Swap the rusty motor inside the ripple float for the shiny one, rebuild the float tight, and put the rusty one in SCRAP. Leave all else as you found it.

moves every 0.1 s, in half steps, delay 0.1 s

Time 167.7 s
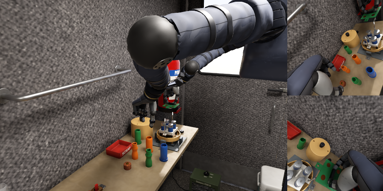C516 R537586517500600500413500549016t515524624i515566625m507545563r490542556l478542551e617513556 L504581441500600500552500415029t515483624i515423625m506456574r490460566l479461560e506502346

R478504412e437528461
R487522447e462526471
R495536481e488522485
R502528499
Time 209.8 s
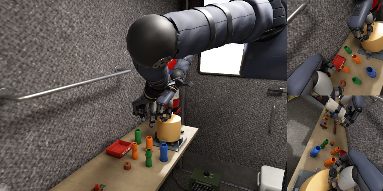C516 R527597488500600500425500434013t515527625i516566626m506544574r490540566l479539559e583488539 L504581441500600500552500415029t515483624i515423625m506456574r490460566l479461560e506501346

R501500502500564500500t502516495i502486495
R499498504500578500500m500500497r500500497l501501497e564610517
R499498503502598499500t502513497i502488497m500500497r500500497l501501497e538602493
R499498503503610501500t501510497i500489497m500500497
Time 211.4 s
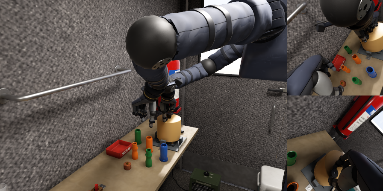C516 R527597488500600500511500599012t515528624i516566625m506544564r491541557l479541551e584538514 L504581441500600500552500415029t515483624i515423625m506456574r490460566l479461560e506502346

R503500501500388500500e529452585
R500502500500388500500t500499500m500500501r500500501l500500501
R500500500500390500500t500499500m500500504r499500503l500499502e536442581
R500498500498390501500
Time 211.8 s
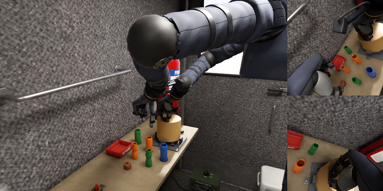C516 R527597488500600501436499577016t515525624i516568625m506544564r491541557l479541552e590529531 L504581441500600500552500415029t515483624i515423625m506456574r490460566l479461560e506502346

R500498500497388499500t500499500i499501500m500500504r500500503l501498502e537434565
R502498499498388501500m500500505r500500503l501498503e526426552
R500500500498388501500m500500505r500500504l500500505
R500500500498398501500m500499503e477404513
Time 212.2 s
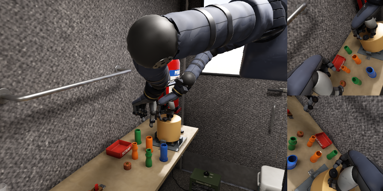C516 R527597488500600501400500505017t515524624i516569625m506543569r490541561l479538555e596515545 L504581441500600500552500415029t515483624i515423625m506456574r490460566l479461560e506502346

R498498501498416501500m500500502r500500502e454400489
R497498499497428499500m500501502r500500502l500500502e430398460
R496496501498444501500t500505500i499495500m500501502
R493494505501472502500
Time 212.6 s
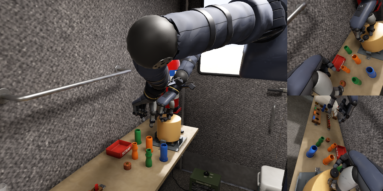C516 R528598487501600500418501442017t515524624i516569625m506543573r490541565l478539559e587494543 L504581441500600500552500415029t515483624i515423625m506456574r490460566l479461560e506502346

R497498503500492500500i500495500r500500501
Rt500501499
R502500499499512498500t500508498i501492498m500500498r500500499l501500499
R501502497499538498500t501513497i502486496m500500497r500500497l501500497
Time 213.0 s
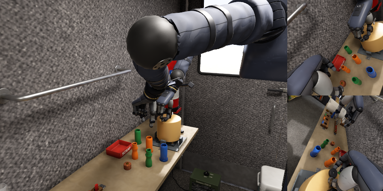C516 R527597488500600500427500432013t515527624i515566626m506544574r490541566l478539560e582487538 L504581441500600500552500415029t515483624i515423625m506456574r490460566l479461560e506502346

R501500497500556500500t501515496i502484495m500500497e588616561
R501498504501566502500t504517496m500500497r500500497l501500497e577614536
R501500502501582502500m500500497r500500497l501501497
R501500502500602500500m500500497e531600485
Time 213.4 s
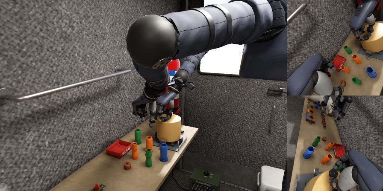C516 R527597488501600500407500462011t513528624i515564625m506544571r490540563l479539557e596506547 L504581441500600500552500415029t515483624i515423625m506456574r490460566l479461560e506502346

R498498501500612500500t503515496m500500497r500500497l500500498
R498500501503614501500i503484495m500500497l500500498e478578444
R498500501503614501500m500500497r500501497l500500498
R498498501503614501500e458562420
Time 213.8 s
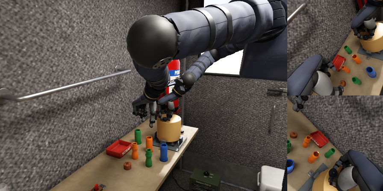C516 R527597488501600499408501538010t515529624i515564625m506544567r490540559l479540554e598525541 L504581441500600500552500415029t515483624i515423625m506456574r490460566l479461560e506502346

R500498500502614499500m500500497r499501498l500501498e452544415
R499500498502614499500
R497500499502614499500e461536410
R500498500500608500500t503512497i501487496m500501499r500501499l500501500e461518423
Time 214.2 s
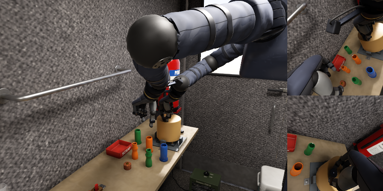C516 R527597488500600500467501594010t514529624i516564625m506544564r490541557l479541551e589537523 L504581441500600500552500415029t515483624i515423625m506456574r490460566l479461560e506502346

R502498499502570499500t501505499i500495499m500501500l500500501e471500455
R502500499502526499500t500499500i500501500m500500501r500500501
Rt500498500i501502500r500499501l500499500
Rt500497500i500503500
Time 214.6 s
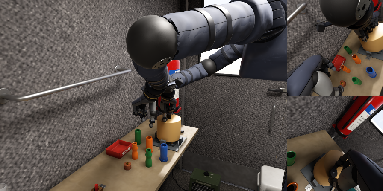C516 R527597488500600500518500598012t514528624i515565626m506545563r490542557l478541552e584538513 L504581441500600500552500415029t515483624i515423625m506456574r490460566l479461560e506502346

Rt500497500i500503500
hold
R497500499500496500500t501498500m500499504r500500502l500500503
R498500501500460500500t501499500m500500506r500498503l501499503
